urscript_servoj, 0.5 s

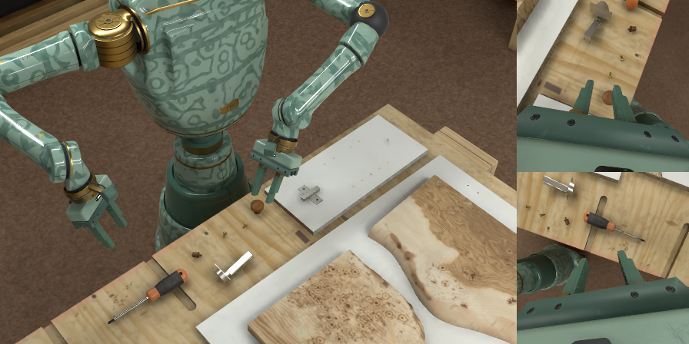R joints 91 106 -95 121 -107 73 -38, 338 -466 1068, 33 19 -93, 52 -86 1, 50. L joints 92 10 -113 99 -122 40 12, 412 -112 989, 14 -55 -82, -98 -22 -3, 32. Torso joints 418. Base. Camera 1263 -820 2274, -52 43 -74, 64 76 -1
servoj([1.5921, 1.8467, -1.6638, 2.1053, -1.8724, 1.2665, -0.6712]) # right
rq_move(140) # right
servoj([1.5983, 0.1688, -1.9744, 1.7193, -2.1208, 0.6940, 0.2155]) # left
rq_move(181) # left
set_torso([0.418])
set_base([0.000, 0.000, 0.0000])

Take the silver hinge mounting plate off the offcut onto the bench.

servoj([1.5911, 1.8457, -1.6660, 2.1049, -1.8738, 1.2638, -0.6694]) # right
servoj([1.7107, 0.4370, -2.0567, 1.7739, -1.6787, 0.7537, -0.4625]) # left
set_base([0.000, 0.000, -0.0001])
